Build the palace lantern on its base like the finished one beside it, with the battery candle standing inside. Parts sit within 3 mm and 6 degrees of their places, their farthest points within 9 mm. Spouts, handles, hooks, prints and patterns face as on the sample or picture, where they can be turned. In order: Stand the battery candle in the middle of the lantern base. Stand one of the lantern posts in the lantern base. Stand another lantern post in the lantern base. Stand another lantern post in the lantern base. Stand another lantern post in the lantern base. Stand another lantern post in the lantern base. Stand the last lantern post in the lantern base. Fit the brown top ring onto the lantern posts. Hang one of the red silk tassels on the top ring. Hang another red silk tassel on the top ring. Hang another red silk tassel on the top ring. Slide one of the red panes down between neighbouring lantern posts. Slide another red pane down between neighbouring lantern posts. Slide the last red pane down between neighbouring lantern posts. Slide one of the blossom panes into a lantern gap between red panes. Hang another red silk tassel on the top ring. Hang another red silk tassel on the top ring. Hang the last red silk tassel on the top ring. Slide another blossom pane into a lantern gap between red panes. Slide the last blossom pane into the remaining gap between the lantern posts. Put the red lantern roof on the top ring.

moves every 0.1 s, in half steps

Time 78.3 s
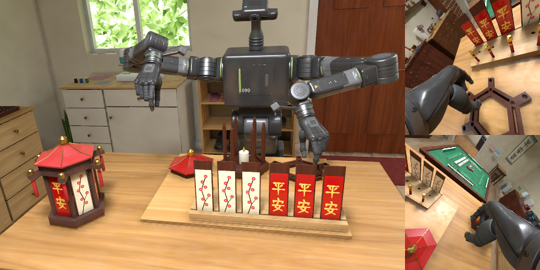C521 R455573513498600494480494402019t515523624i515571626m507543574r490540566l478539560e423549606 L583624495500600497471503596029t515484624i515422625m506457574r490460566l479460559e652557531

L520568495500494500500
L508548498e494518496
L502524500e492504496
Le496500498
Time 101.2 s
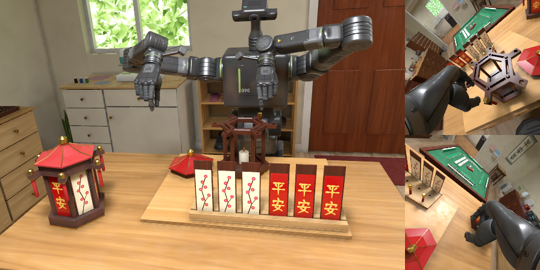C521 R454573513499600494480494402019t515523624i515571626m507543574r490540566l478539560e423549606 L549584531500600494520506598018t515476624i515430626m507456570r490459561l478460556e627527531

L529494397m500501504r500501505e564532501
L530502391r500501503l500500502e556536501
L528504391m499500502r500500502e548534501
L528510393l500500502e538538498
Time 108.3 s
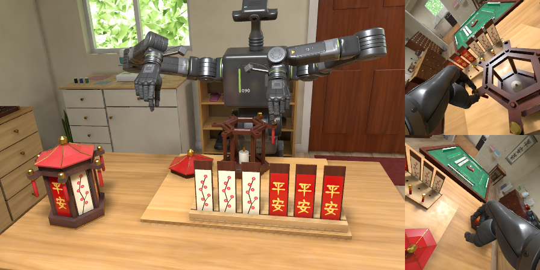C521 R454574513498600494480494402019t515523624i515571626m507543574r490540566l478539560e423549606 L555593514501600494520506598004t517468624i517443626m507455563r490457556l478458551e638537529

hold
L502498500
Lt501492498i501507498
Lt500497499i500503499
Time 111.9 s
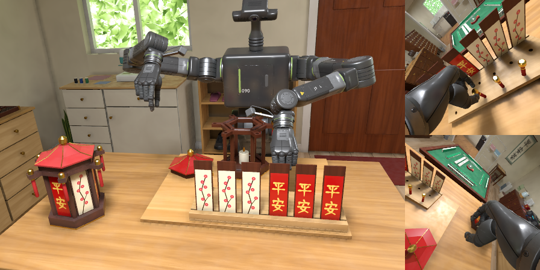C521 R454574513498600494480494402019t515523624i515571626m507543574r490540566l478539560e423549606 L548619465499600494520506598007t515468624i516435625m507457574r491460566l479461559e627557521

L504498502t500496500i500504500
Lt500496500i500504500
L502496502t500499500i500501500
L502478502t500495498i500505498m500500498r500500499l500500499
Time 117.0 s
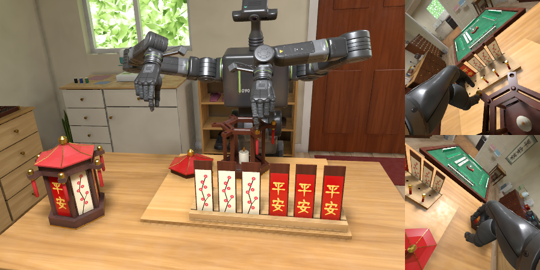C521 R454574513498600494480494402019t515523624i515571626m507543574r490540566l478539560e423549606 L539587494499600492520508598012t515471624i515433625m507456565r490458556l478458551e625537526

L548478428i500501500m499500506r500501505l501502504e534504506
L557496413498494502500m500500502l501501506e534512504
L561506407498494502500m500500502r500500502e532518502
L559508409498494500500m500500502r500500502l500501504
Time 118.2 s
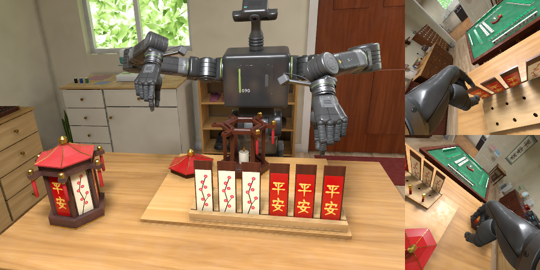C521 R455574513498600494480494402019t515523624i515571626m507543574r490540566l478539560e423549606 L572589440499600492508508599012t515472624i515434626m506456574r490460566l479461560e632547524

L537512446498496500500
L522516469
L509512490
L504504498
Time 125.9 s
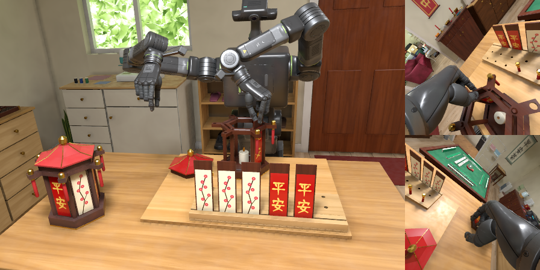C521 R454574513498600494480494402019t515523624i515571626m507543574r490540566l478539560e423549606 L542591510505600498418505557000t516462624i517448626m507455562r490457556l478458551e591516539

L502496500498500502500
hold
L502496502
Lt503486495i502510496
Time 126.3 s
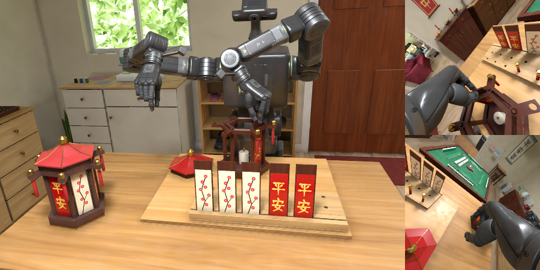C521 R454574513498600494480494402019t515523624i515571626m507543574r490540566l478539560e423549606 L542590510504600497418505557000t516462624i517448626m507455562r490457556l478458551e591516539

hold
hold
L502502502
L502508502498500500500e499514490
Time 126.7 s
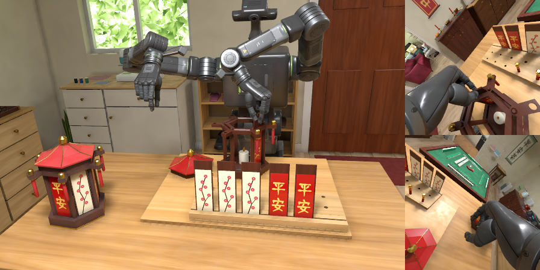C521 R454574513498600494480494402019t515523624i515571626m507543574r490540566l478539560e423549606 L542590510504600497418505557000t516461624i517447626m507455562r490457556l478458551e591516539

L502512502
L502510502498500500500
L502506502
hold
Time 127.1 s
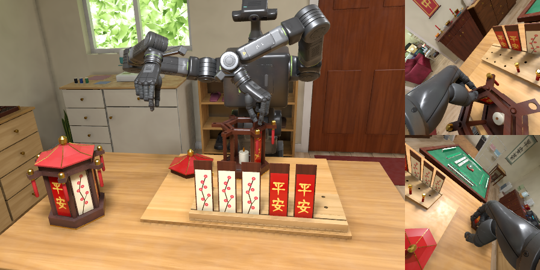C521 R454573513498600494480494402019t515523624i515571626m507543574r490540566l478539560e423549606 L541592510504600495418506556000t516460623i517447626m507455562r490457556l478458551e591517538

hold
Lt502491497i501509497
L502500502t500497499i500503499
Lt500501500i500499500
L504496502t500502500i500499500
L504488502500500498500i500499500
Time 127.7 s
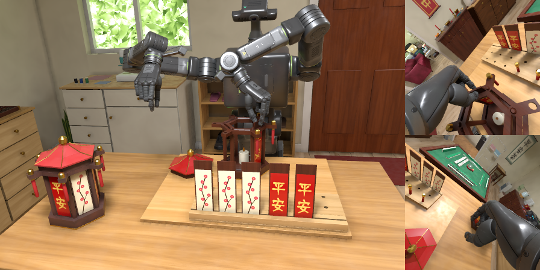C521 R454574513498600494480494402019t515523624i515571626m507543574r490540566l478539560e423549606 L542592510504600496418506556000t515462623i517445626m507455562r490457556l478458551e591517538

L504478502498500496500t501502500i500498500
L502476502t500506500i499493499m500500502r500501501l500501501
L502478502498500496500t500509500i499490499r500502504l500500503e498500500
L502486502t500507501i499492500m500500505l500501504e496504498
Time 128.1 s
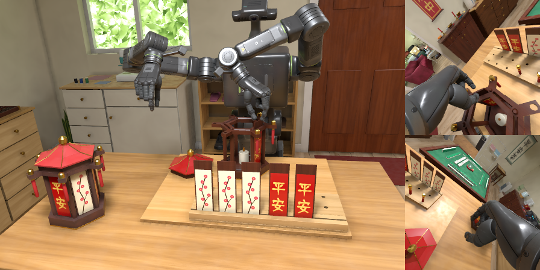C521 R454573513498600494480494402019t515523624i515571626m507543574r490540566l478539560e423549606 L542588510507600495418509556008t515469623i516437625m507455564r490459559l478458553e591516539

Lt500503501i499496500m500501508r500501507l501502506e498504498
hold
Lm500499504r500500504l500500502
L504500502t499496500i500503500m500500504r500500503l500501502
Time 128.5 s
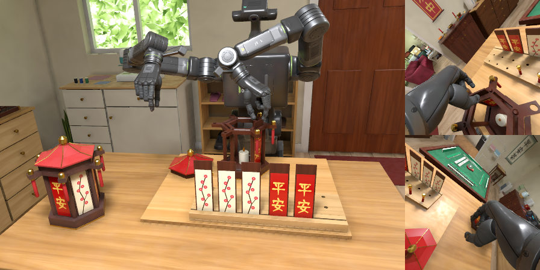C521 R454574513498600494480494402019t515523624i515571626m507543574r490540566l478539560e423549606 L542588510507600495418509556010t515471624i515435625m507456572r490460565l478460558e591517539

L504512500t499494500i500505500
L504524500t500495500
L502520500t500495500i500505500
Lt500496500i500505500
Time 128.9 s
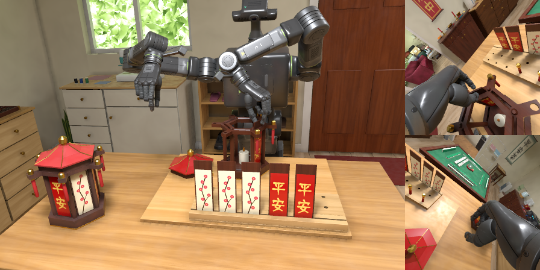C521 R454574513498600494480494402019t515523624i515571626m507543574r490540566l478539560e423549606 L542591509507600495418509556001t515464624i516441626m507456575r490460566l478461559e590518538

L502498502498500500500t500496500i501505500
Lt500495500i501506500
Lt500501500i501506500
Lt500498499i500502499
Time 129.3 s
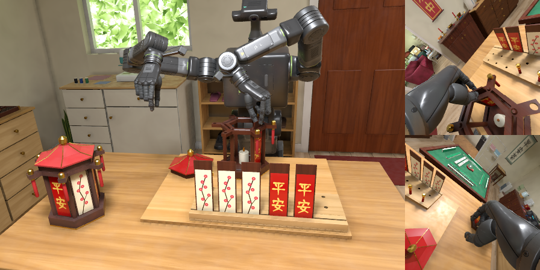C521 R454574513498600494480494402019t515523624i515571626m507543574r490540566l478539560e423549606 L542591510508600494418510556000t515463625i516446626m507456575r490460566l478461559e590518538

Lt501492497i501506497m500500498r500500498l501499499
Lt501486495i501509495m500500497r500500497l501499497
L502494502t501486495i502511495m500500497
L502490504500498500500m500500497r500500497l501500497e504506494
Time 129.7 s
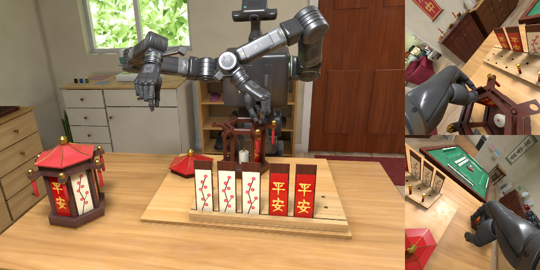C521 R454574513498600494480494402019t515523624i515571626m507543574r490540566l478539560e423549606 L542591510508600494418510556000t515460624i516446625m507456571r490460564l479460557e590518538

L502490502t502488496m500500497r500500497e500510492
Lm500500497l500500498
Lm500500497r500500497l500500498
L502498502
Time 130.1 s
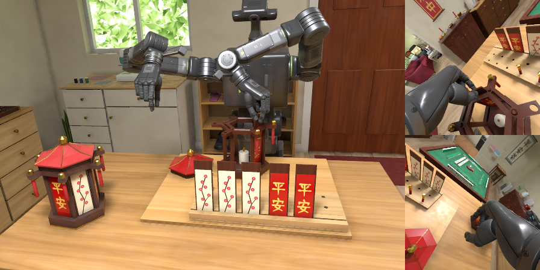C521 R454574513498600494480494402019t515523624i515571626m507543574r490540566l478539560e423549606 L542590510508600494417510556000t515460624i516446625m507456568r491460560l479460554e590519537

Lm500500497r499500497l500499498
L502500504496500500500
L500500506494500498500m500500497r500499498l500499498e494508496
L500500506
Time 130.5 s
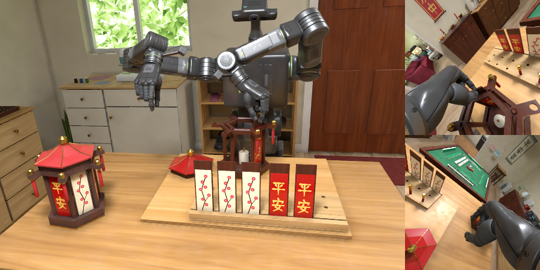C521 R454573513498600494480494402019t515523624i515571626m507543574r490540566l478539560e423549606 L541590510509599492418512555000t515460624i516446625m507456565r490459557l479459552e590520537

hold
Lm500499498r499499499l500499499
hold
hold
L502502502r500498499
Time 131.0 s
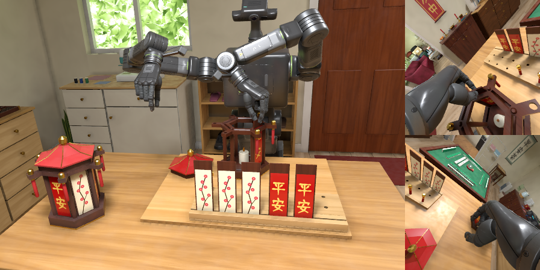C521 R454574513498600494480494402019t515523624i515571626m507543574r490540566l478539560e423549606 L541590510509599492418512555000t515460624i516446625m507455562r490458556l478458551e590520536

L502508502
L502512502
L504510500
L504506502
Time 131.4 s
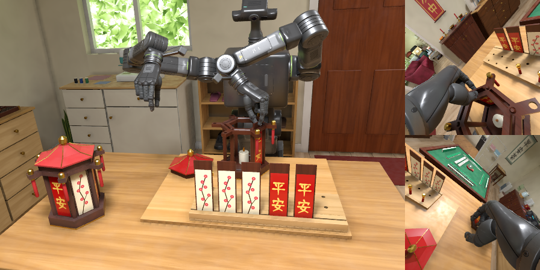C521 R454574513498600494480494402019t515523624i515571626m507543574r490540566l478539560e423549606 L541593510509599492418512555000t515460624i516446625m507455562r490457556l478458550e589521535

hold
L502498502
hold
Lt501491497i501509497
L502500502t500497499i500503499
Lt500501500i500499500
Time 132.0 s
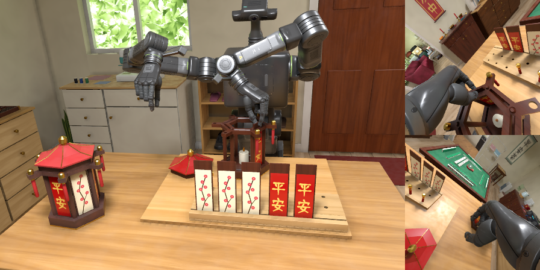C521 R454574513498600494480494402019t515523624i515571626m507543574r490540566l478539560e423549606 L541593510509599492418512555000t515461624i516445625m507455562r490457556l478458550e589522535

Lt500501500i500499500
Lt500502500i500498500
L502496502t501502500i500498500
L504490500t500506500i499494500m500500502r500501501l500501501
L504474500t500508500i499493500r500501502l501503503
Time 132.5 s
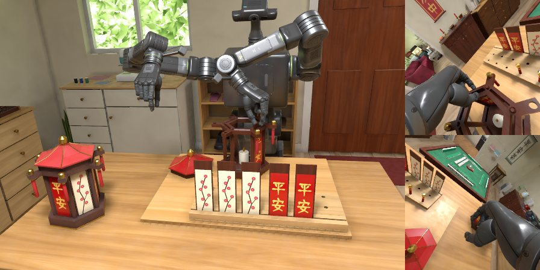C521 R454574513498600494480494402019t515523624i515571626m507543574r490540566l478539560e423549606 L541592510509599492418512555003t515466624i516441625m507455563r490457556l478459551e589522535

L504458498500502502500i499494500m500501507r500502506l500501504
L509454476500512500500m500503506r500501504l500501503
L517462449500522500500m499501506r500503504l500501505
L524480425500530500500i500499500m499500505r500501505l501501504
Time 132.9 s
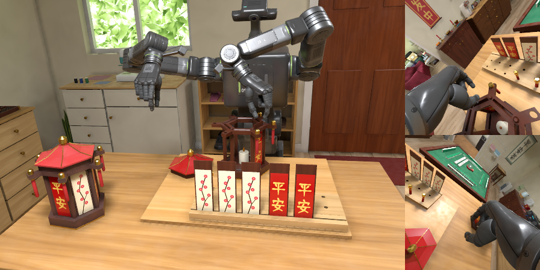C521 R454573513498600494480494402019t515523624i515571626m507543574r490540566l478539560e423549606 L543584503508599491424512564009t515470624i515436625m506457571r490460562l478461557e594519536

L527498413500534500500l501500504e545508486
L529506407500536500500r500499503e545512484
L527506407500538500500m500500501e547514484
L527504409500538500500m500500501
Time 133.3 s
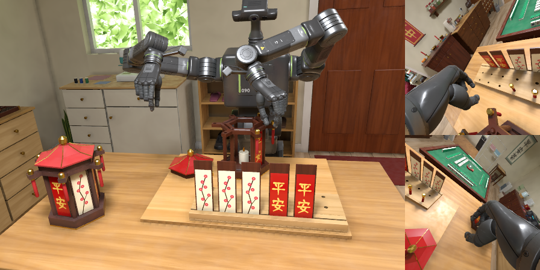C521 R454573513498600494480494402019t515523624i515571626m507543574r490540566l478539560e423549606 L548585484506599491443511581010t515471624i515435625m506457573r490460566l479461559e603521533

L527506409500538500500
L527506407500538500500
L527506407500538502500
L527506407500538502500e535528486
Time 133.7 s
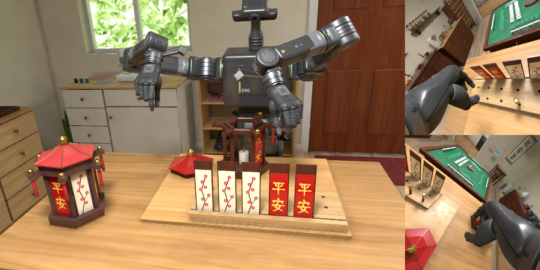C521 R454574513498600494480494402019t515523624i515571626m507543574r490540566l478539560e423549606 L553587465503600491466510594010t515471624i515435625m506457574r490460566l479461559e612527529

L527506409500538502500
L525504409498538500500
L525506409498538500500
L525506413500536502500
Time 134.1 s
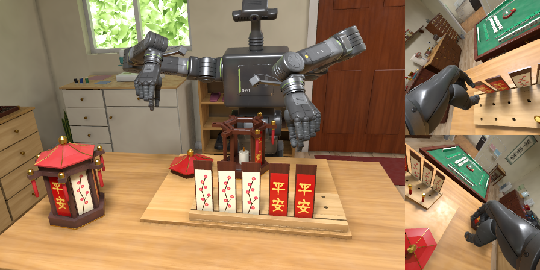C521 R454574513498600494480494402019t515523624i515571626m507543574r490540566l478539560e423549606 L557588446501600490492510599010t515471624i515435625m506457574r490460566l479461559e617534526

L522508421500532502500
L517512443500524502500
L510518468498514502500
L505512488498506502500
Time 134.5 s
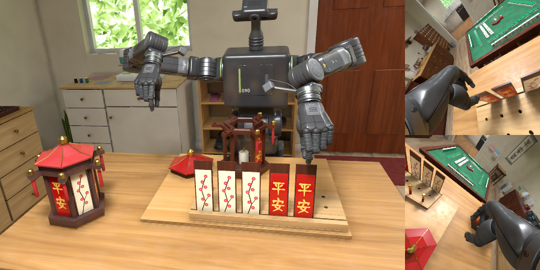C521 R454574513498600494480494402019t515523624i515571626m507543574r490540566l478539560e423549606 L560592435499600491507509599010t515471624i515435625m506457574r490460566l479461559e617542523

hold
L502498502
L502500502500500500500
hold
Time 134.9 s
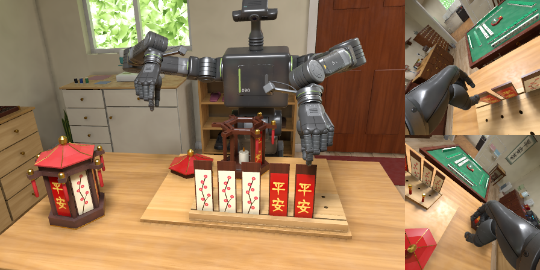C521 R454573513498600494480494402019t515523624i515571626m507543574r490540566l478539560e423549606 L560592435499600490507510599010t515471624i515435625m506457574r490460566l479461559e617543522

hold
L502508506t500498500i500502500e498494502
L501520510t500496500i500504500e500500498
L503524510i500504500
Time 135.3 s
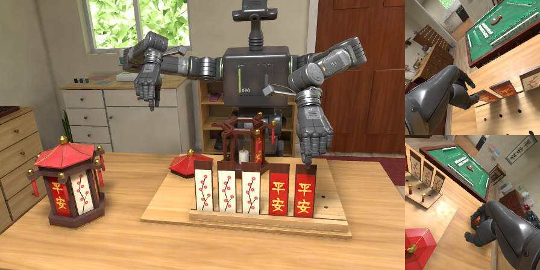C521 R454574513498600494480494402019t515523624i515571626m507543574r490540566l478539560e423549606 L560595436499600490507510599006t515468624i516437625m506457574r490460566l479461559e617542523

L504520506t500497500i500505500
L504510502t500497500i500505500
Lt500497500i500505500
Lt500497500i501505500
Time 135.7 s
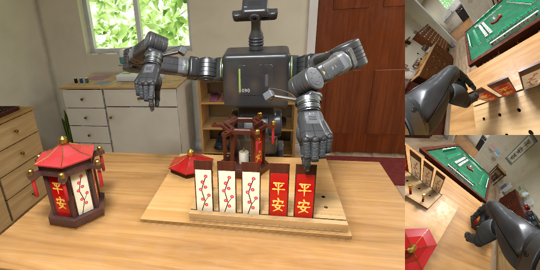C521 R454574513498600494480494402019t515523624i515571626m507543574r490540566l478539560e423549606 L560597436499600490507510599000t515465624i516443626m506457574r490460566l479461559e618544522

Lt500497500i501505500
L500498496t500497501i501505500
L500494492t500496500
L500478494t500498499i500504499
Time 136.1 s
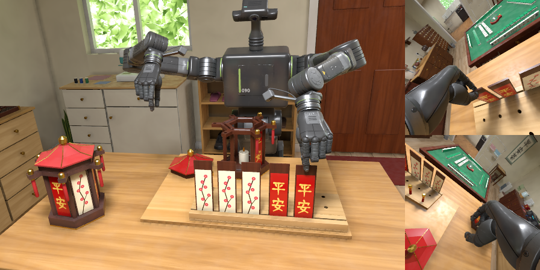C521 R454574513498600494480494402019t515523624i515571626m507543574r490540566l478539560e423549606 L560597435499600490507510599000t515463625i517446626m506457574r490460566l479461559e617544522

L502456498t501493497i501508497m500500498r500500498l500500498
L500434508t501488495i502513494m500500497r500500497
L495424522m500500497r500500497l501500497
L487424549t501487495i502512495m500500497r500500497e509450519
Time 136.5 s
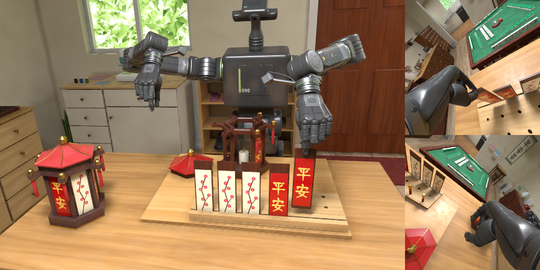C521 R454574513498600494480494402019t515523624i515571626m507543574r490540566l478539560e423549606 L559584438499600490507510599000t515462624i517448625m506457571r490460563l479461557e617540523

L482428573t502488496m500500497r500500497l501499498e521442525
L481430587m500500497r500500497l500500498e524440529
L479430591i502513495m500500497r500500497l500500498
L479432591502500500500
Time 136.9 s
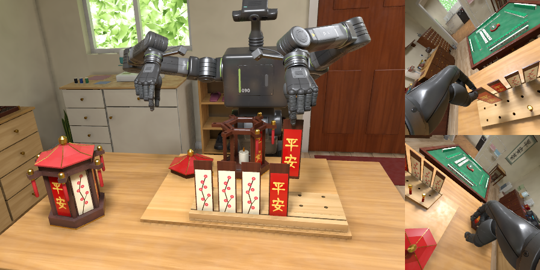C521 R454573513498600494480494402019t515523624i515571626m507543574r490540566l478539560e423549606 L554570455499599490507510599000t515462624i517448625m506457567r490460559l479460554e622528529

L477430591m500500497r500499497l500499498
L477430589e506452532
L479430589m500500497l500499498e502452534
L479430591e498452536
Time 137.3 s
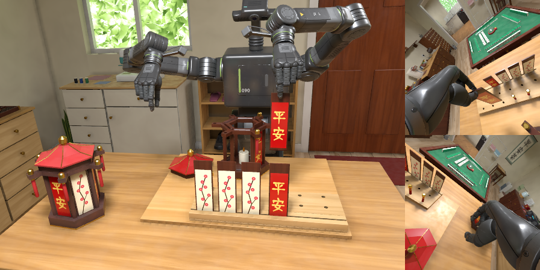C521 R454574513498600494480494402019t515523624i515571626m507543574r490540566l478539560e423549606 L550556473499600490507510599000t515462624i517448625m506456564r490459557l478459552e624518536

L479434591m500499498r499499499l500499499
L477444595
L475460601
L472476607e492466534
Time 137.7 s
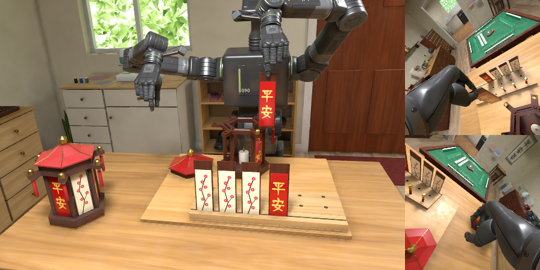C521 R454574513498600494480494402019t515523624i515571626m507543574r490540566l478539560e423549606 L544546493499600490507510599000t515462624i517448625m506455563r490458556l478458551e623510543

L474490611e490466534
L474498611e486468533
L472498609e482470531
L472498611e476470533
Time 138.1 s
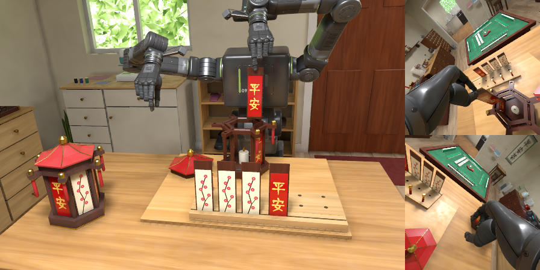C521 R454574513498600494480494402019t515523624i515571626m507543574r490540566l478539560e423549606 L538546515499600490507510599000t515462624i517448625m506455563r490458556l478458551e621503550

L474498607e474470535
L477504599
L480510583e473488513
L489520550e481506489
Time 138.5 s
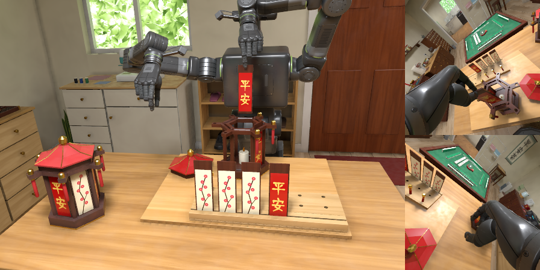C521 R454573513498600494480494402019t515523624i515571626m507543574r490540566l478539560e423549606 L533547534499600490507510599000t515462624i517448625m506455563r490458556l478458551e616498555

L497528518e489512479
L502520500
hold
hold
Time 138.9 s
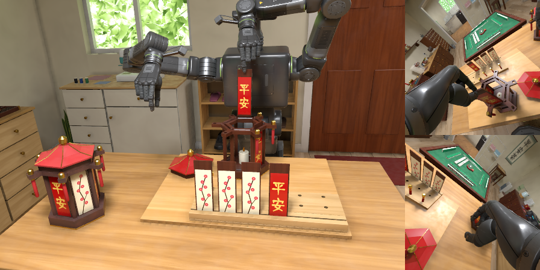C521 R455574513498600494480494402019t515523624i515571626m507543574r490540566l478539560e423549606 L533551535499600491507509599000t515462624i517448625m506455563r490458556l478458551e614500553

hold
L504500502
L506502502498500500500
L506502502
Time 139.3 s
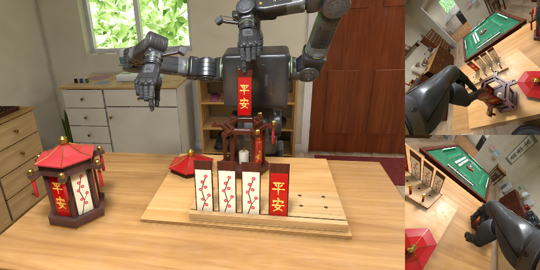C521 R454574513498600494480494402019t515523624i515571626m507543574r490540566l478539560e423549606 L534551535500600490507510599000t515462624i517448625m506455563r490458556l478458551e614500553

L506502502496500500500
L504504502
L504508502
L502510502
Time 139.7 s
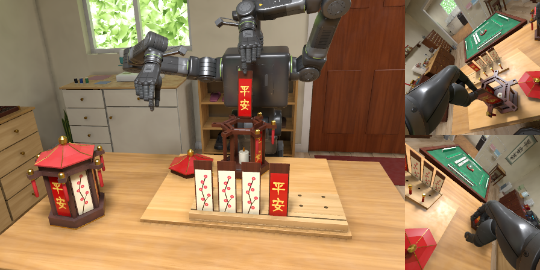C521 R454573513498600494480494402019t515523624i515571626m507543574r490540566l478539560e423549606 L534553535500599489507511599000t515462624i517448625m506455563r490458556l478458551e614500553

L504512500
Lt503487496i502512496r500499499
hold
L502498502
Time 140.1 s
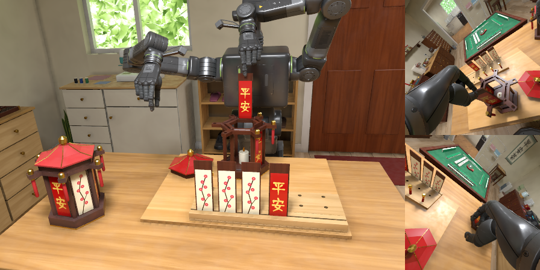C521 R454573513498600494480494402019t515523624i515571626m507543574r490540566l478539560e423549606 L534554535500599489507511599000t515462624i516448626m506456563r490457556l478458551e614500552

hold
L502502502
L502516500
L502536500
L502560500500502500500
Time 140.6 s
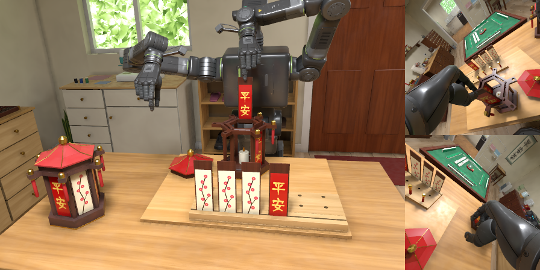C521 R454573513498600494480494402019t515523624i515571626m507543574r490540566l478539560e423549606 L534559535500599489507511599000t515462624i516448626m506456563r490457556l478458551e613501551

L502578500
L502588500e475516481
L502588500
L502586502
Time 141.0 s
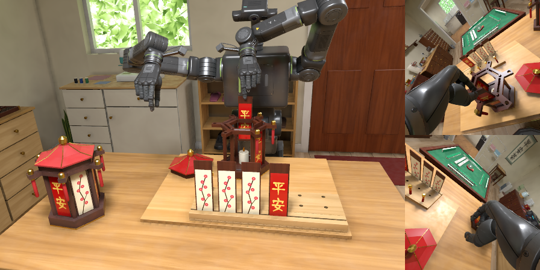C521 R454574513498600494480494402019t515523624i515571626m507543574r490540566l478539560e423549606 L534577535500599489508511599000t515462624i516448626m506456563r490457556l478458551e609504547

L502580502
L502562500500502500500
L502542500
L502520502
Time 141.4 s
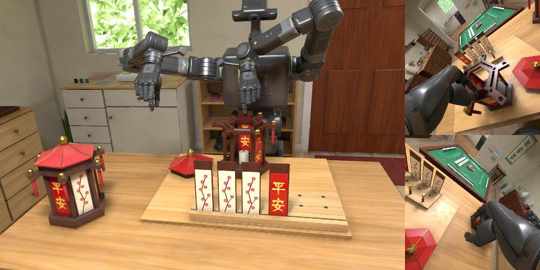C521 R454574513498600494480494402019t515523624i515571626m507543574r490540566l478539560e423549606 L533589535500599489509511599000t515462624i516448626m506456563r490457556l478458551e604509543

hold
hold
hold
L502496500500500502500
